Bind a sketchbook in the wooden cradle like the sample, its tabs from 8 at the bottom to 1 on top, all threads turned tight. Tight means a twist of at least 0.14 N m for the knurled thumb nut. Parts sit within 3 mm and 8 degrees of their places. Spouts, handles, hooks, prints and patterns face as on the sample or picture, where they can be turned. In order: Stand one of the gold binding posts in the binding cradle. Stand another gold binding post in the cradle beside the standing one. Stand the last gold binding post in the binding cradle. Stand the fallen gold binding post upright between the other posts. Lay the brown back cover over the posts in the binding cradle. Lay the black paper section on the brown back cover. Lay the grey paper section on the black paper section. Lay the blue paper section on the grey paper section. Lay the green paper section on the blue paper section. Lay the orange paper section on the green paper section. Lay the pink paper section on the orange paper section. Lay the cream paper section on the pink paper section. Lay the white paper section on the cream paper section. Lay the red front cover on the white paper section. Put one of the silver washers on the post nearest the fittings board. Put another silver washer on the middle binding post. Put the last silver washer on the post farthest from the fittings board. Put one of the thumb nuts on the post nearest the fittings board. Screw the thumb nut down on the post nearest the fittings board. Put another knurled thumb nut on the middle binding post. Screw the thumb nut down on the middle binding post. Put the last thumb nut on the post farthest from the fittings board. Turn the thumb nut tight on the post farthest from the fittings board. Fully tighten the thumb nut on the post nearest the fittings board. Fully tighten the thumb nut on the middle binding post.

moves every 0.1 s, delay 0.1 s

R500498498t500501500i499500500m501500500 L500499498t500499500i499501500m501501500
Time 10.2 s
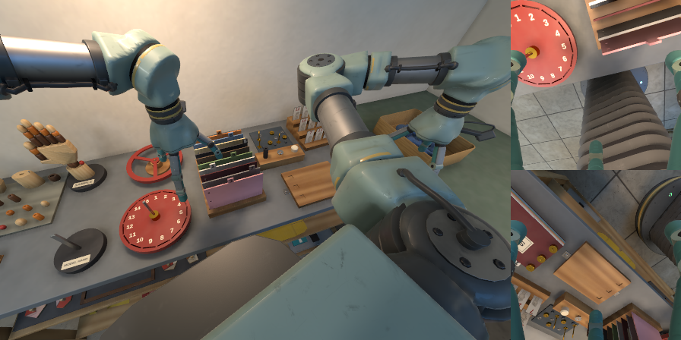C550 R600597341500600500417500445142t500418647i571541647m429541647e534550355 L457592330500600500583500555142t500582647i571459647m429459647e412514279 E466549

Rt500509500i492496500m508496500 L496498497t500491500i492505500m508505500
Rt500512500i490494500m510494500 L491496496500501500500t500488500i490506500m510506500
Rt500511500i491494500m509494500 L481493494500502500500t500489500i490506500m510506500
Rt500508499i491495499m509495499 L469490491500503500500t500492500i491505500m509505500
Rt500506500i491495500m509495500 L457488489500504500500t500494500i490505500m510505500
Rt500505500i491495500m509495500 L449486487500504500500t500495500i490505500m510505500
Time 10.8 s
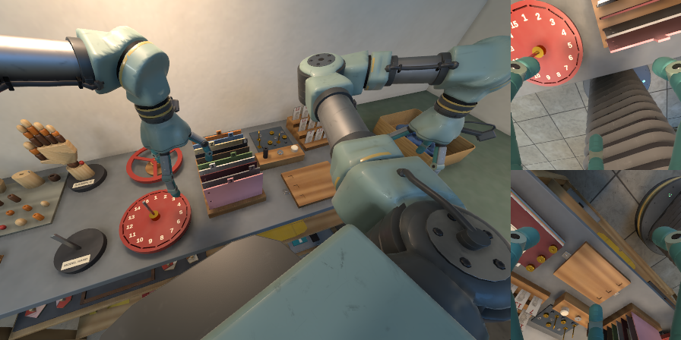C550 R600597341500600500417500445121t500431647i559534647m441534647e533550355 L452590329500600500584500554121t500569647i559466647m441466647e408513276 E466549

R499499499t500506500i490494500m510494500 L444484486500505500500t500495500i490505500m510505500
Rt500507500i490494500m510494500 L443483485500505500500t500493500i490506500m510506500
R500499499t500508500i490494500m510494500 L442483485500505500500t500492500i490506500m510506500
Rt500508500i490494500m510494500 L442483485500505500500t500492500i490506500m510506500
Rt500508500i490494500m510494500 L442483485500505500500t500492500i490506500m510506500
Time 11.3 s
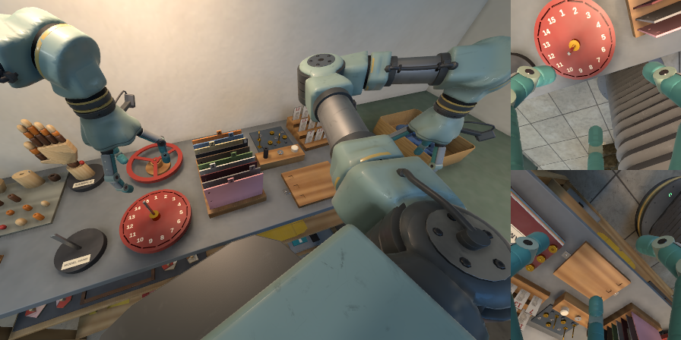C550 R600597341500600500417500445092t500441647i545526647m455526647e534550355 L429584324500600500588500548092t500559647i544474647m456474647e395510264 E466549

Rt500508500i490494500m510494500 L442483485500505501500t500492500i490506500m510506500
Rt500508500i489494500m511494500 L442483485500505501500t500491500i490506500m510506500
Rt500511500i489494500m511494500 L442484485500505500500t500490500i489506500m511506500
Rt500512500i489494500m511494500 L442483485500505500500t500488500i489507500m511507500
Rt500512500i489494500m511494500 L442484485500505500500t500488500i489507500m511507500
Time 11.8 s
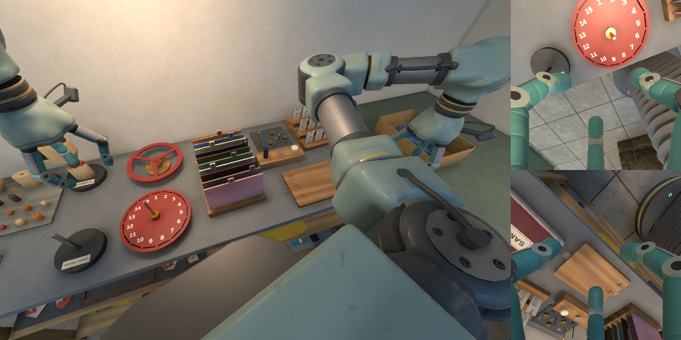C550 R600597341500600500417500445058t500456647i529517647m471517647e534550355 L402577318500600500592500540058t500544647i529483647m471483647e383508249 E466549

Rt500512500i489494500m511494500 L442483485500505501500t500487500i490506500m510506500
Rt500512500i495497500m505497500 L442483485500505501500t500487500i495503500m505503500
Rt500512500i495497500m505497500 L443483485500505500500t500487499i496502499m504502499
Rt500510500i498499499m502499499 L443484484500505500500t500495499i497502499m503502499
Rt500507497i488493495m512493495 L442484484500505500500t500492497i487507494m513507494
